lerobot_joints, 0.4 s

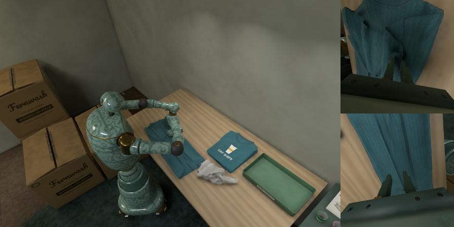R joints 88 43 -94 111 112 -100 13, 436 -174 140, -1 1 -100, -100 6 1, 30. L joints 75 1 -89 34 131 -120 -20, 501 101 34, -46 4 -89, 89 -5 -46, 16. Torso joints 344. Base. Camera -13 -1184 1428, 30 68 -67, 85 -51 -14
{"right_j1.pos": 88.4, "right_j2.pos": 42.6, "right_j3.pos": -93.8, "right_j4.pos": 110.9, "right_j5.pos": 112.3, "right_j6.pos": -100.2, "right_j7.pos": 13.3, "right_grip.pos": 27, "left_j1.pos": 75.3, "left_j2.pos": 1.5, "left_j3.pos": -88.7, "left_j4.pos": 33.5, "left_j5.pos": 130.9, "left_j6.pos": -119.8, "left_j7.pos": -20.4, "left_grip.pos": 15, "t1.pos": 344.0, "forward.pos": 0.0, "left.pos": 0.0, "turn_left.pos": 0.0}

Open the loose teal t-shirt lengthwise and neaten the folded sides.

{"right_j1.pos": 88.4, "right_j2.pos": 42.6, "right_j3.pos": -93.8, "right_j4.pos": 110.9, "right_j5.pos": 112.2, "right_j6.pos": -100.2, "right_j7.pos": 13.3, "right_grip.pos": 27, "left_j1.pos": 75.3, "left_j2.pos": 0.3, "left_j3.pos": -88.5, "left_j4.pos": 31.0, "left_j5.pos": 130.2, "left_j6.pos": -119.5, "left_j7.pos": -21.9, "left_grip.pos": 15, "t1.pos": 344.0, "forward.pos": 0.1, "left.pos": 0.1, "turn_left.pos": 0.0}
